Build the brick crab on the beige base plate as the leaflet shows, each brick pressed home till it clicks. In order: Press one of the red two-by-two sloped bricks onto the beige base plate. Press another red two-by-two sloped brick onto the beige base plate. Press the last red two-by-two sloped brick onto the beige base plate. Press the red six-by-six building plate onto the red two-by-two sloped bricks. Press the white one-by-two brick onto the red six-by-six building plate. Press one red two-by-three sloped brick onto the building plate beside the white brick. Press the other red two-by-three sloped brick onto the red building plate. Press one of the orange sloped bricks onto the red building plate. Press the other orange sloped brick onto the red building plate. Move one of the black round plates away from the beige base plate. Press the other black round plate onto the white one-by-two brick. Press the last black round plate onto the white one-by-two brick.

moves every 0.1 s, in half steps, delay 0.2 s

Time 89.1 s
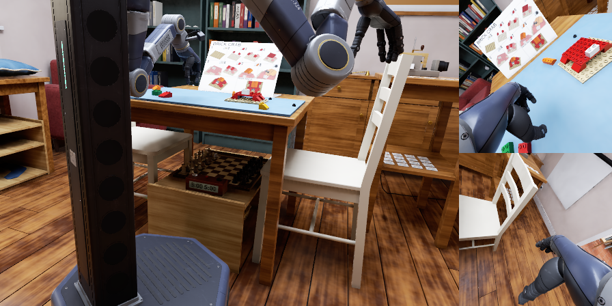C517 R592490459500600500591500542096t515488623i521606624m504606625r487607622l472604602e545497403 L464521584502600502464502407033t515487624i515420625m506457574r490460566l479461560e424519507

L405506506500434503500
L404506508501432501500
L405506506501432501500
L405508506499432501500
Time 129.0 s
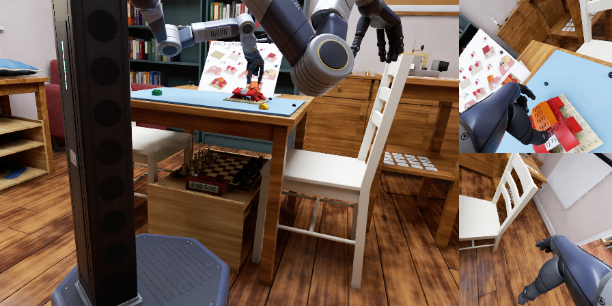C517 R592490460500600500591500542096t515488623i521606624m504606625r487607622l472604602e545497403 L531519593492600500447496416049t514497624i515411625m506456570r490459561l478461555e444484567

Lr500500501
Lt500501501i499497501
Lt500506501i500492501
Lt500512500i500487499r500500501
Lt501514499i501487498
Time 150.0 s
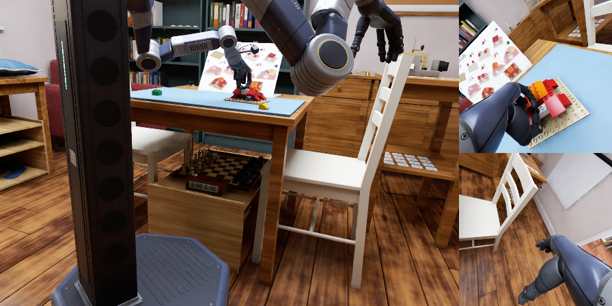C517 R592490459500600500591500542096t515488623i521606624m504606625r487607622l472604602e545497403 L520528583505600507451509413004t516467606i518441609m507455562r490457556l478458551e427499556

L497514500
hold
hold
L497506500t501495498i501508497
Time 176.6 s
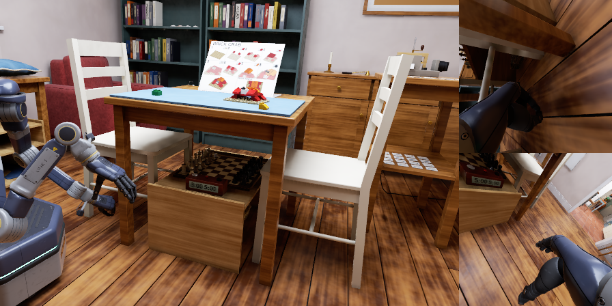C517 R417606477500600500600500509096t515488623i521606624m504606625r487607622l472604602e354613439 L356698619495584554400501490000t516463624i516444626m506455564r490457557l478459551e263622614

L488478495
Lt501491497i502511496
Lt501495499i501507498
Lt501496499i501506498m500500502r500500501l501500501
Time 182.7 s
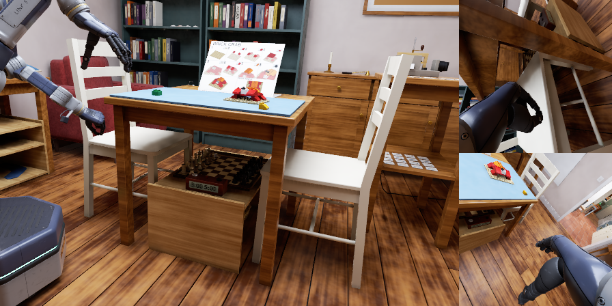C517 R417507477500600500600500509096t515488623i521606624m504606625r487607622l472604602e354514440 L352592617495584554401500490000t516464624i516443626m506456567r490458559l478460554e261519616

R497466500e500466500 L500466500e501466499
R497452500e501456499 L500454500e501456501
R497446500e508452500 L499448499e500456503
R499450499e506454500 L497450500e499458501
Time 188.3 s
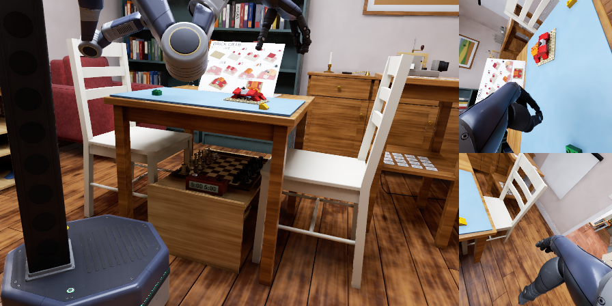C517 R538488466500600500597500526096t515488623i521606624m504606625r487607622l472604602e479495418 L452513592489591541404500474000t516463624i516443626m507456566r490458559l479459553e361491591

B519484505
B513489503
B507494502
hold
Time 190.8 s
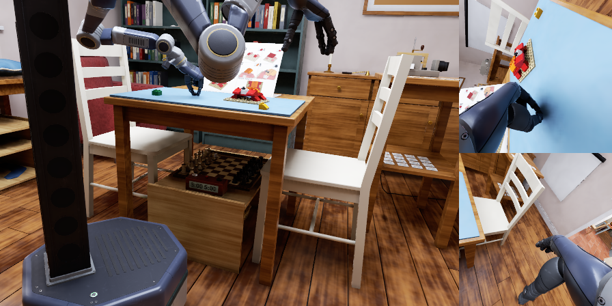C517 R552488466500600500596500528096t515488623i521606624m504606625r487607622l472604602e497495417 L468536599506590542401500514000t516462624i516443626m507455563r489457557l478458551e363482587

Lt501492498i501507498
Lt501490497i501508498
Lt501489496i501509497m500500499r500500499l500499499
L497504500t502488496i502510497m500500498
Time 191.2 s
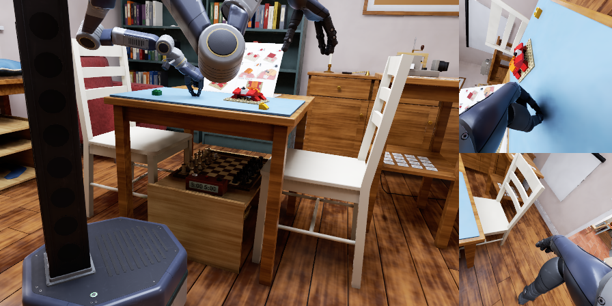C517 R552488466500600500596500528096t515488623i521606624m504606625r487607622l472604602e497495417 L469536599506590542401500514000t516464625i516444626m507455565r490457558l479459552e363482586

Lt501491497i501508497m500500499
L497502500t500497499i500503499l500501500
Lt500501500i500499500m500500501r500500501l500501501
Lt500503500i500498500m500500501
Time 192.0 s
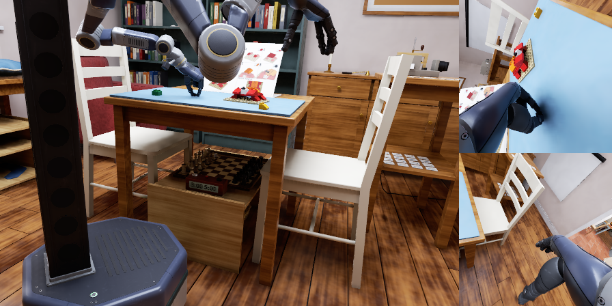C517 R552488466500600500596500528096t515488623i521606624m504606625r487607622l472604602e497495417 L468536599506590542401500514002t516466624i516443626m507455565r490458558l478459552e363482586

L499484499t499507500i499485499m500502505l500500503
L499478499i500497500m499500506r500500504l500500503
L500476500500494500500i500503501m499499505r500500502
L501480499500472500500r500500502
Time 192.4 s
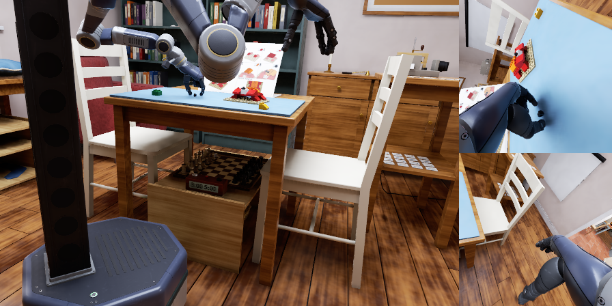C517 R552488466500600500596500528096t515488623i521606624m504606625r487607622l472604602e497495417 L468535599506591542401500514020t515477625i515426625m507458569r490459562l478459555e362482587

L504488498500448500500i500503500m500500502r500500502l500500501
L504492498501438499500
L504492501501436499500r500501501e567568461
L506492503500434500500r500501501l501501501e579556469
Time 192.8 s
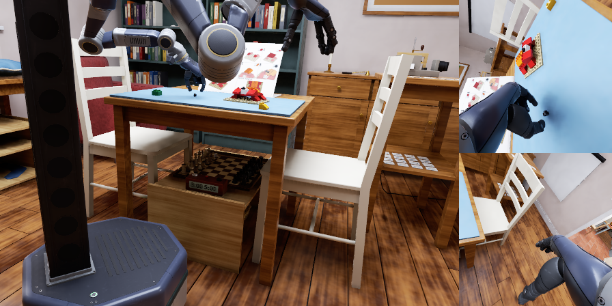C517 R552488466500600500596500528096t515488623i521606624m504606625r487607622l472604602e497495417 L469531599497591542400500494020t515477625i515428626m506457574r490459565l478459557e367489583

L506494503500434500500e588548474
L506496500501434501500
L506498500501434501500l500501501
L507500501503434500500e585504501
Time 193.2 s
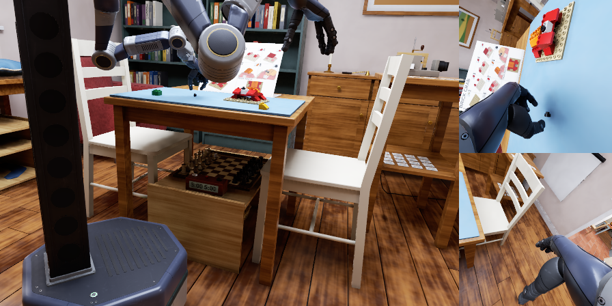C517 R552488466500600500596500528096t515488623i521606624m504606625r487607622l472604602e497495417 L469530599478591535415500448019t515477625i515429626m506457574r490460566l478460558e382502576

L507502501503436500500
L506502503500436500500
L504502501500440500500
L504500501500454500500l501500500
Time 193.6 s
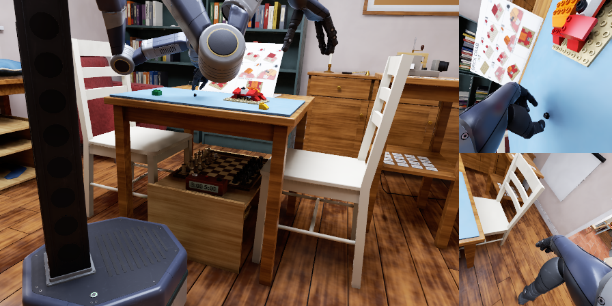C517 R552488466500600500596500528096t515488623i521606624m504606625r487607622l472604602e497494417 L470530599464591521450500414019t515477625i515429626m506457574r490460566l478461559e400504575

L503500503500468500500e539504481
L500500503500484500500
hold
L497500500
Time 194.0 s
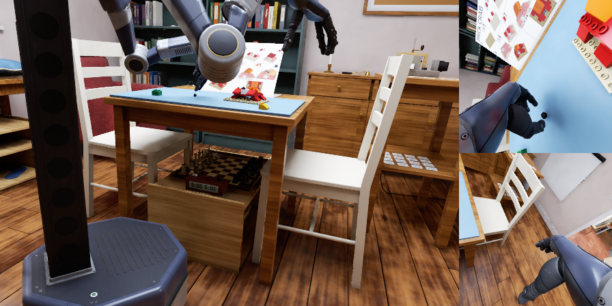C517 R552488466500600500596500528096t515488623i521606624m504606625r487607622l472604602e497494417 L471530599459591507484500401019t515477625i515429626m506457574r490460566l479461559e413504573

hold
hold
hold
L492510500
L486522501503500500500
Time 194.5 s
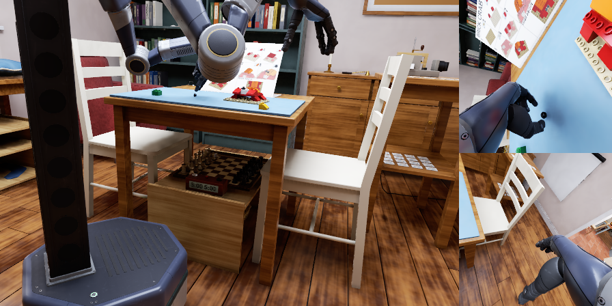C517 R552488466500600500596500528096t515488623i521606624m504606625r487607622l472604602e497494417 L471531599458591506485500401019t515477625i515429626m506457574r490460566l479461559e413504572

L486524501
L487520502
L490514502
L493508502
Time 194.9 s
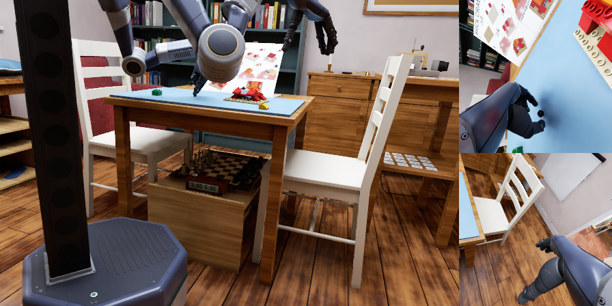C517 R552488466500600500596500528096t515488623i521606624m504606625r487607622l472604602e497494417 L469535599458591507485501401019t515477625i515429626m506457574r490460566l479461559e411506570

L496504499
hold
hold
hold
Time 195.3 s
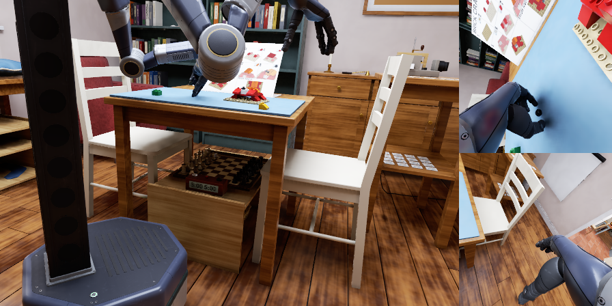C517 R552488466500600500596500528096t515488623i521606624m504606625r487607622l472604602e497494417 L468537600458591507485501401019t515477625i515429626m506457574r490460566l479461559e409507569

Lt500494500i500505500
hold
Li500506500
Lt500495500i500506500
Lt500496500i500506500
Lt500496500i500506500
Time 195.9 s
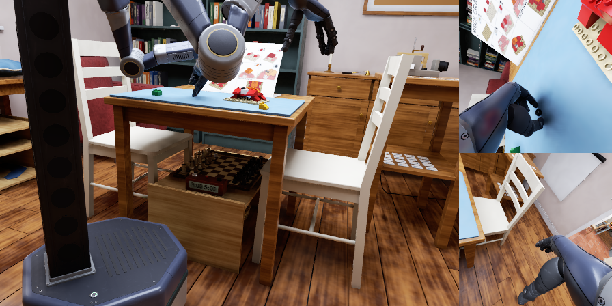C517 R552488466500600500596500528096t515488623i521606624m504606625r487607622l472604602e497494417 L468537599458591507485501401012t515472625i515434626m506457574r490460566l479461559e409507569

Lt500495500i500506500
Lt500495500i501506500
Lt501497499i501504499
Lt501494498i501507497m500500497r500500497l500499498
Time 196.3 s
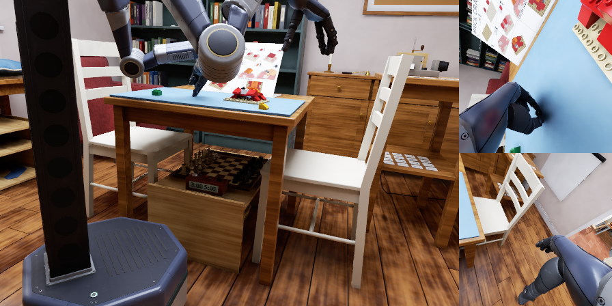C517 R552488466500600500596500528096t515488623i521606624m504606625r487607622l472604602e497494417 L468537600458591507485501401004t515467625i515440626m506457574r490460566l479461559e409507569

Ll500500497
Lt500491498i501509498m500500497r500500497
Lm500500497r500500497l500500498
L500500500
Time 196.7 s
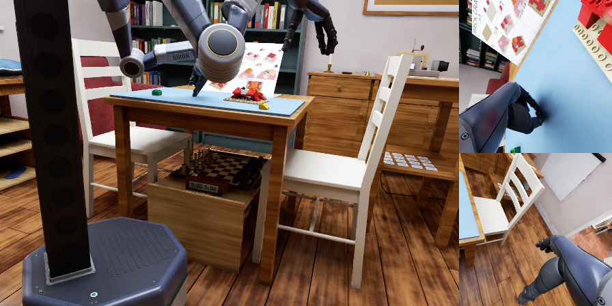C517 R552488466500600500596500528096t515488623i521606624m504606625r487607622l472604602e497494417 L468537600458591507485501401004t515467625i516441625m506456572r490460564l479461557e409507569

Lt501492498m500500497r500500497l501499498
hold
L497500500t502492498m500500497r500499498l500499498
hold
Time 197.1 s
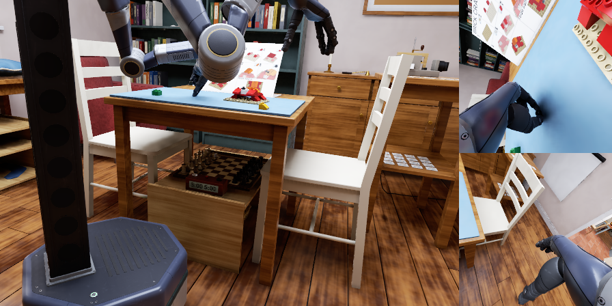C517 R552488466500600500596500528096t515488623i521606624m504606625r487607622l472604602e497494417 L468537600458591507485501401003t514467625i515441627m506456569r490460561l479460555e409507569

hold
hold
L497498500497500492500
L494496500496500483500
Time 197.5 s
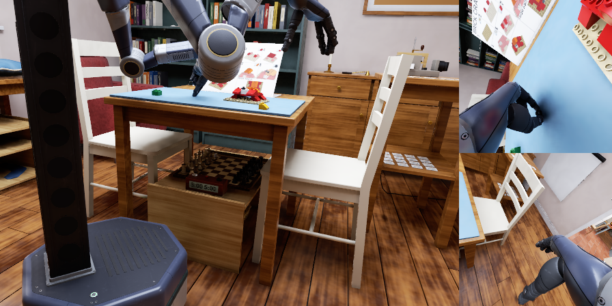C517 R552488466500600500596500528096t515488623i521606624m504606625r487607622l472604602e497494417 L468537600458591507485501401003t514467625i516441626m506456566r490459559l478459553e409507569

L492496500496500475500
L492498500495500466500
L492498500495500463500
L492498500495500463500
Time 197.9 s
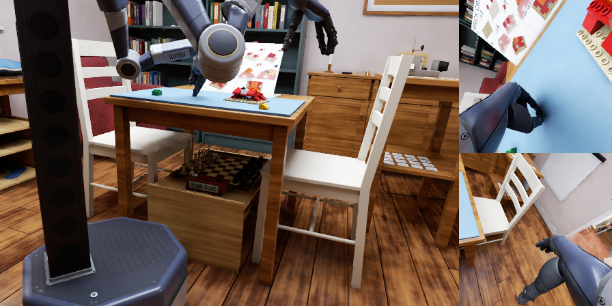C517 R552488466500600500596500528096t515488623i521606624m504606625r487607622l472604602e497494417 L468536600469595505485500401003t515467625i516441626m506456566r490459559l478459553e405509566

L492500500495500463500
L492500500494500465500
L492500500494500465500
L492502500495500463500
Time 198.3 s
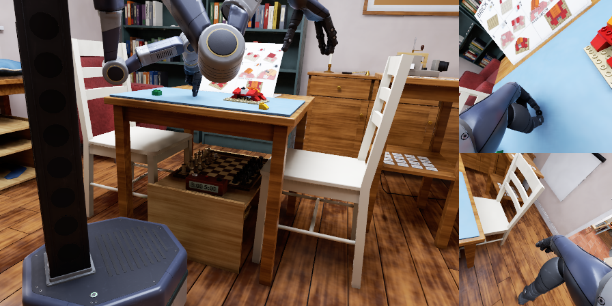C517 R552488466500600500596500528096t515488623i521606624m504606625r487607622l472604602e497494417 L468536600496600501486500401003t515467625i516441626m506456566r490459559l478459553e395514552

L492502500495500463500
L492502500495500463500
L492504500495500463500
L492506500495500463500
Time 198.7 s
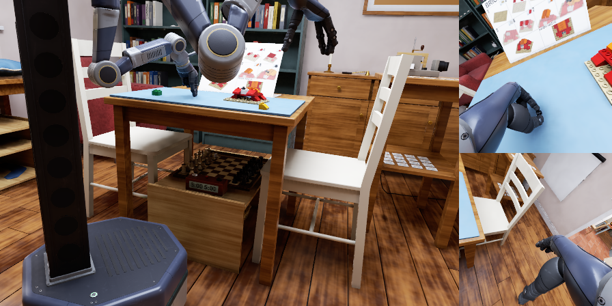C517 R552488466500600500596500528096t515488623i521606624m504606625r487607622l472604602e497494417 L467536600526596496485500401003t515467625i516441626m506456566r490459559l478459553e396515523

L492506500495500466500
L493506502496500472500
L496506502498500485500
hold
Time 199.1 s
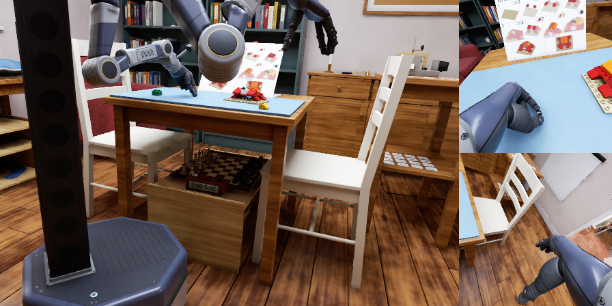C517 R552488466500600500596500528096t515488623i521606624m504606625r487607622l472604602e497494417 L467536600548587493485500401003t515467625i516441626m506456566r490459559l478459553e400512512

hold
Lt500494498i501506498r500499499
Lt500498499i500502499r500499500
Lt500501500i500499500r500501500
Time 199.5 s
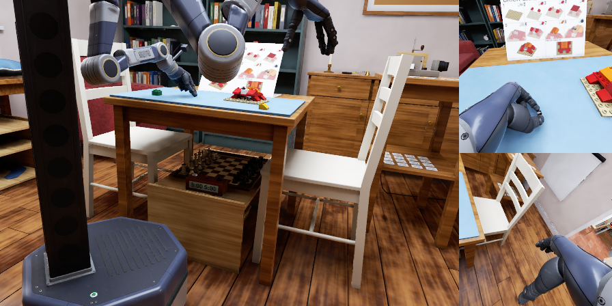C517 R552488466500600500596500528096t515488623i521606624m504606625r487607622l472604602e497494417 L466537600554584493486501401003t516467625i516441626m506456566r490459559l478459553e400512509

Lt500502500i500498500r500501500
Lt500503500i500496500
Lt499504500i499495500
Lt499511500i499487499m500500502r500500502l500501502
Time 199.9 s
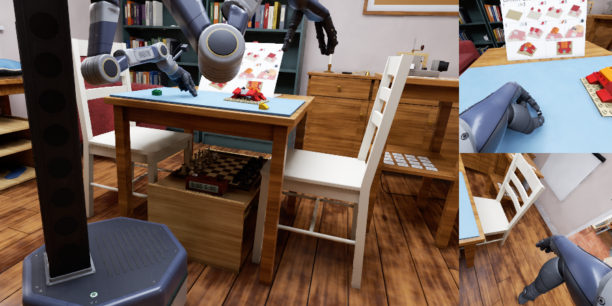C517 R552488466500600500596500528096t515488623i521606624m504606625r487607622l472604602e497494417 L466537600554584493486501401006t516469625i516440626m506456566r490460559l478459553e400512509

L499502499t498512500i499487499r500501503l501502503
Lt498511500i499489499m500500502r500502503l501502503
Lt498508499i500497499m500500502r500500502l501501503
Lt497505499i500503500m500500506r500500502
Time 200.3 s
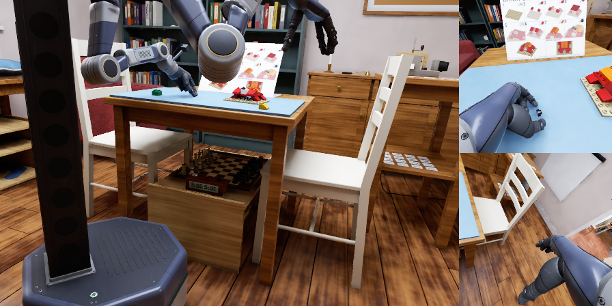C517 R552488466500600500596500528096t515488623i521606624m504606625r487607622l472604602e497494417 L466537600554584493486501401020t517477625i515428625m506456568r490460561l479461556e400512509

Lr500500502
Lt497502500i500503501r500500502l500500501
L499498499t498500501r500499502l500499502
L499494499t499497501i500502500
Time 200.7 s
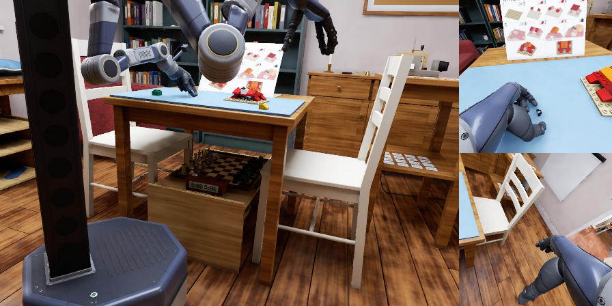C517 R552488466500600500596500528096t515488623i521606624m504606625r487607622l472604602e497494417 L467537600554584493486501401024t515481623i515429625m506457573r490461564l479462558e400512509

L500486500t500496501
L503480500502502504500t501495500
L504480498504506520500i501505499
L506482500506510535500i500501500
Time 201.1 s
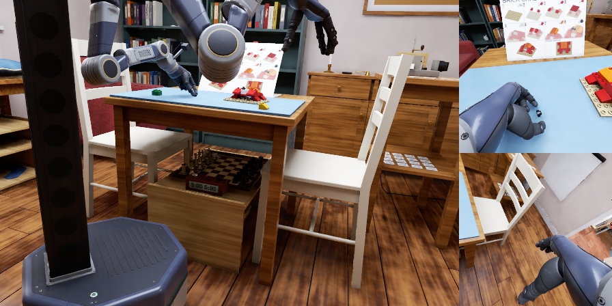C517 R552488466500600500596500528096t515488623i521606624m504606625r487607622l472604602e497494417 L467535600553584493485501401020t514479625i515430625m506457574r490460566l479461560e400512510

L504484501508512542500t500496499i500503499l500500499
L504486501509514543500t500499500i499498500l500501500
L506486500511514542500
L506488497510512539500i500498501
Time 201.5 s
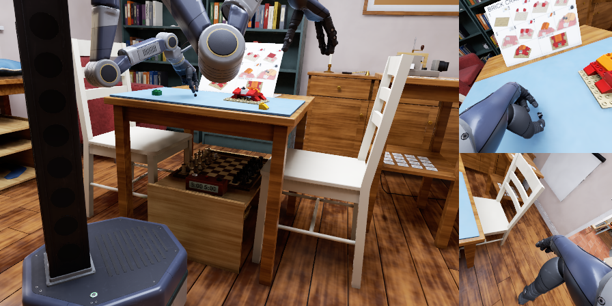C517 R552488466500600500596500528096t515488623i521606624m504606625r487607622l472604602e497494417 L467532600529595494478501403015t515475624i515433625m506456574r490460566l479461559e396515523

L504490498509508532500
L503492500505506521500l500499500e502492566
L500496500502504510500e500496535
L499498499
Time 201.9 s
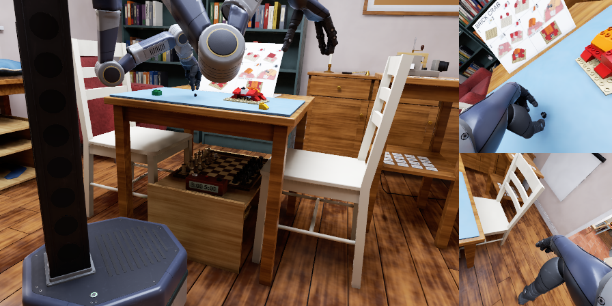C517 R552488466500600500596500528096t515488623i521606624m504606625r487607622l472604602e497495417 L468530600501600500470500405017t515475624i515431626m506456574r490460566l479461560e394515548

hold
hold
L500500500503498503500
L500502500503496508500
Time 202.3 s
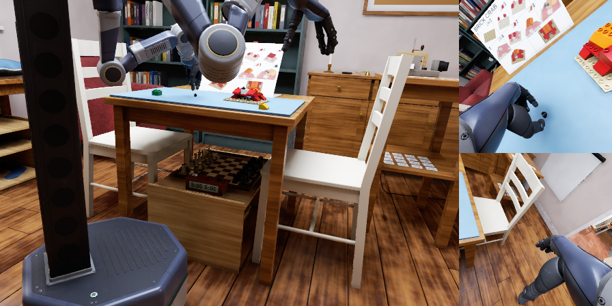C517 R552488466500600500596500528096t515488623i521606624m504606625r487607622l472604602e497495417 L468529600500600500469500405017t515476624i515431626m506456574r490460566l478461560e394515550

L503504500504494514500
L504504498505492518500
L504504498507492519500
L506506500505492521500
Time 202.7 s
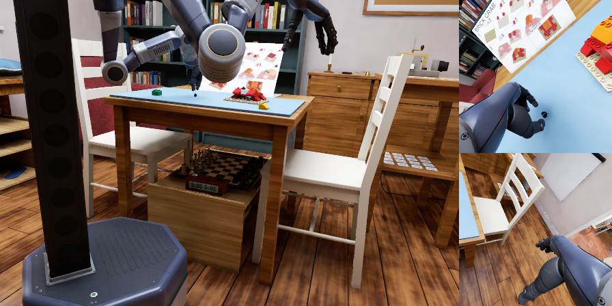C517 R552488466500600500596500528096t515488623i521606624m504606625r487607622l472604602e497495417 L468530599490599503473500404017t515475624i515431626m506456574r490460566l478461560e397513557

L506506500505490521500
L506504500505490521500
L504504498504490522500
L504506498504490522500
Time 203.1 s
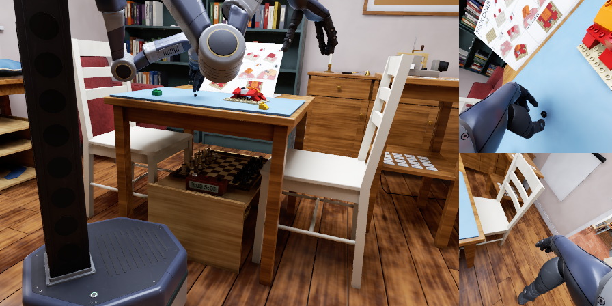C517 R552488466500600500596500528096t515488623i521606624m504606625r487607622l472604602e497495417 L469532600474596506480501402017t515475624i515431626m506456574r490460566l478461560e404510565

L507506498502492521500
L506506500504492520500
L503504500502492515500e531490504
L500504500502496510500e523502486
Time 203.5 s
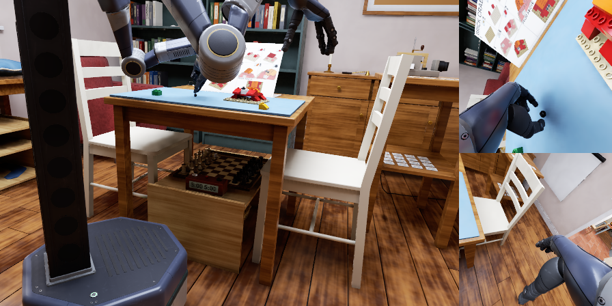C517 R552488466500600500596500528096t515488623i521606624m504606625r487607622l472604602e497495417 L470533599460591506486500401017t515475624i515431626m506456574r490460566l478461560e410507569

L496510499500498506500
L490518499
L489516501
L490510502
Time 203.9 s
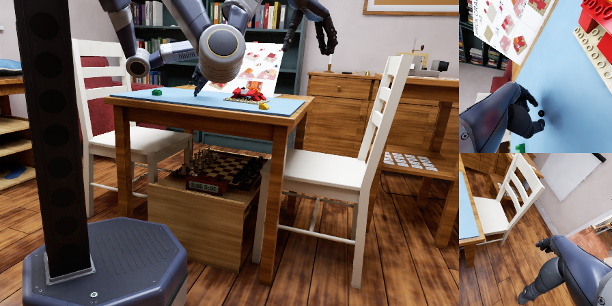C517 R552488466500600500596500528096t515488623i521606624m504606625r487607622l472604602e497495417 L470534599453588505489500401017t515475624i515431626m506456574r490460566l478461560e415506568

L494504500
hold
hold
hold
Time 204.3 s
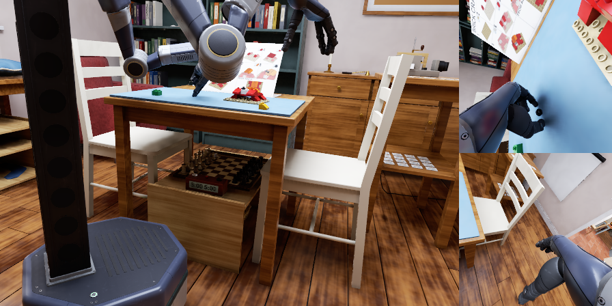C517 R552488466500600500596500528096t515488623i521606624m504606625r487607622l472604602e497495417 L468537599453588506489500401017t515475624i515431626m506456574r490460566l478461560e413507567

L500500500t500495500i500506500
hold
Lt500495500i500506500
L500498500t500496500i500506500
Lt500496500i500506500
Lt500496500i501506500
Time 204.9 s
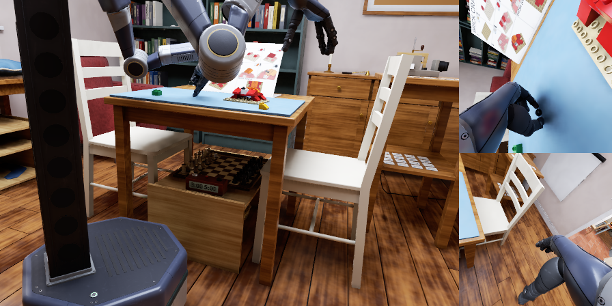C517 R552488466500600500596500528096t515488623i521606624m504606625r487607622l472604602e497495417 L468537599453588506489500401010t515471624i515436626m506456574r490460566l478461560e413507567

Lt500496500i501507500
Lt500498499i501505498
Lt501493498i501508497m500500498r500500498l500500498
Lm500500497r500500497l501500497
